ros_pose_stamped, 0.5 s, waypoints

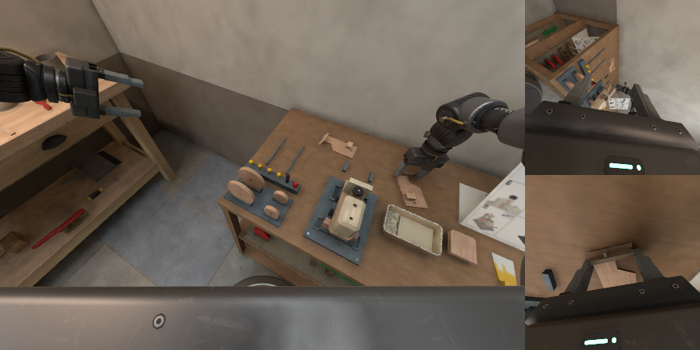R 550 -566 800, -5 1 -100, -14 -99 0, 72. L 558 317 1122, 43 -75 -51, 25 -44 86, 71. Base. Head 0 55. Camera 122 0 1408, 57 0 -82, 0 -100 0
right_pose: {position: {x: 0.5501, y: -0.5659, z: 0.8000}, orientation: {x: -0.997, y: 0.070, z: 0.027, w: 0.002}}
right_gripper: {position: 0.0725}
left_pose: {position: {x: 0.5578, y: 0.3167, z: 1.1218}, orientation: {x: 0.838, y: 0.223, z: 0.130, w: 0.480}}
left_gripper: {position: 0.0708}
base: {forward: 0.0000, left: 0.0000, turn_left: 0.000}
head: {pan: -0.002, tilt: 0.959}

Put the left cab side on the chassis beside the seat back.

right_pose: {position: {x: 0.5483, y: -0.5663, z: 0.8135}, orientation: {x: -0.997, y: 0.074, z: 0.026, w: 0.003}}
right_gripper: {position: 0.0605}
left_pose: {position: {x: 0.5578, y: 0.3168, z: 1.1218}, orientation: {x: 0.838, y: 0.223, z: 0.130, w: 0.480}}
